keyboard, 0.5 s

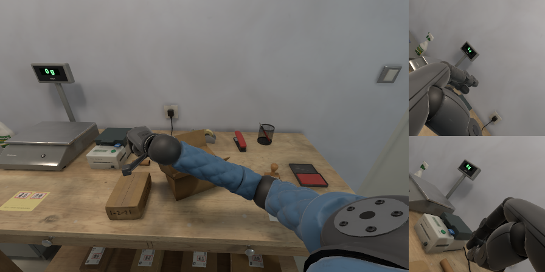R -223 339 485, -35 83 44, -52 -56 65, 0, tips 16 41 123, 24 52 125, 6 50 124, -13 51 121. L -329 75 185, 56 15 81, 82 0 -57, 96, tips 17 13 122, 29 -106 124, 6 -107 125, -18 -107 121. Camera 559, 0 50 86, 100 0 0

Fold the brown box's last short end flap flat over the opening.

R> f20 w1 e1
